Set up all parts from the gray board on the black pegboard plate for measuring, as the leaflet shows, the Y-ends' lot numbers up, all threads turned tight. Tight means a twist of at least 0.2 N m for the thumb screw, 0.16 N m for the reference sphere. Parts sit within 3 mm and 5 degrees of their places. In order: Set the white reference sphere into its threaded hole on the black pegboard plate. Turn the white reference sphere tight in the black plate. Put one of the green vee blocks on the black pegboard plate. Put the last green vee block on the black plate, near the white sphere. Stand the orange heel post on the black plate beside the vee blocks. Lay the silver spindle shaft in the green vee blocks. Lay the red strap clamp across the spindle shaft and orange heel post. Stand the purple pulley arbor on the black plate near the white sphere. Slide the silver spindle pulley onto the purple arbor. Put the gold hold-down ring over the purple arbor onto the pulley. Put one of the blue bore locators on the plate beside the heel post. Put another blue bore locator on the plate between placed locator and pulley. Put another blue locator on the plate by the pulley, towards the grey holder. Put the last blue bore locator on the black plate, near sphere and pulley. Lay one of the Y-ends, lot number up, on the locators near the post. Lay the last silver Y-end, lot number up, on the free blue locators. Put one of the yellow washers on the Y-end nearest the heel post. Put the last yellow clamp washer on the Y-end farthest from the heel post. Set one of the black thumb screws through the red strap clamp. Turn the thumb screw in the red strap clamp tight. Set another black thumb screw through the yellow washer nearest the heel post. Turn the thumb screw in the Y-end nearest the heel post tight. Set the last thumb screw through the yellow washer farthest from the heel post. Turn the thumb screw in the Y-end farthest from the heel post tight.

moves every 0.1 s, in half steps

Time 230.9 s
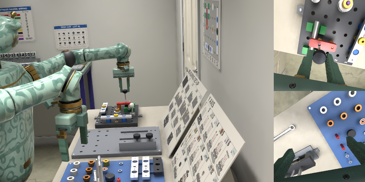C516 R442612487500600500532500595110e392563435 L474626695500600501400500502026e402576691

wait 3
L499498497
hold
hold
L498498499
hold
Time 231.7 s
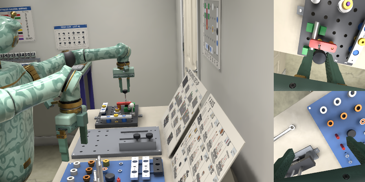C516 R442612487500600500532500595110e392563435 L474626695500600501400500502026e402576690

hold
L498504499498500499500
L497508501
L499508502
L500504500
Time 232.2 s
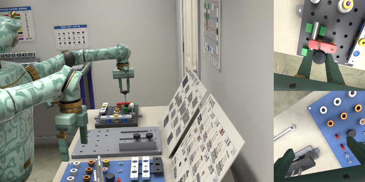C516 R442612487500600500532500595110e392563435 L474627695501600500400501502026e402577691

L500502500
hold
L497500501
hold
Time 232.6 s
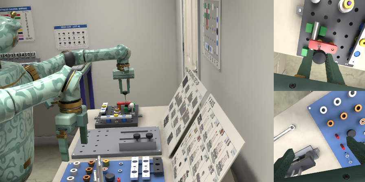C516 R442612487500600500532500595110e392563435 L474628695501600500400501502026e402577691

L498502499
L500504500
L500506500
L500504500
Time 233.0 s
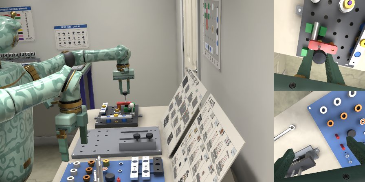C516 R442612487500600500532500595110e392563435 L474629695501600500400501502026e402577691

L498502499
hold
L498500499499500502500
hold
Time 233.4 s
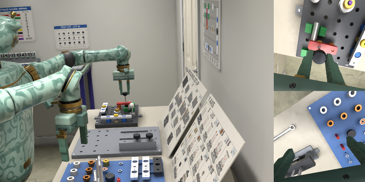C516 R442612487500600500532500595110e392563435 L474629695500600500400500502026e402577691

hold
L499512502
L500526500
L498534499
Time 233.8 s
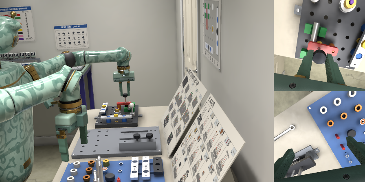C516 R442612487500600500532500595110e392563435 L474632695500600500400500502026e402578691

L498532499
L498520499
L499508497
L500502500
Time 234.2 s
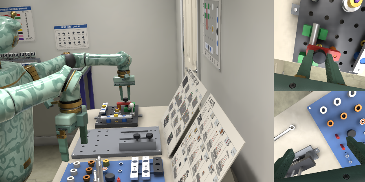C516 R442612487500600500532500595110e392563435 L474637695500600500400500502026e402579691

hold
hold
L497500501
hold
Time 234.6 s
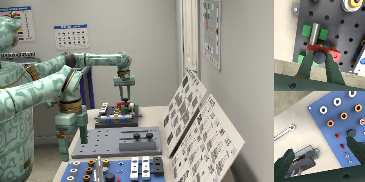C516 R442612487500600500532500595110e392563435 L474638695500600500400500502026e402579691

L498502499
L498504499
L498506499
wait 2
L497508501500546500500
L497508501500592500500
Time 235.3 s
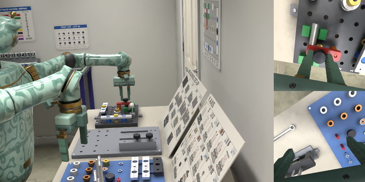C516 R442612487500600500532500595110e392563435 L474638695500600500401500514026e402579691

L497508501500612500500e499498502
L498506499500614500500
L498506499500614500500
L498506499500614500500
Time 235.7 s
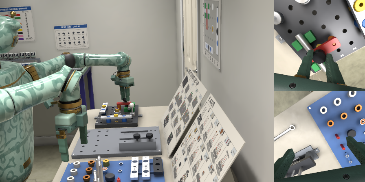C516 R442612487500600500532500595110e392563435 L474638695501600500443500582026e402579691

L498506499500614500500
L498506499500614500500
L498506499499614502500
L498506499499614502500
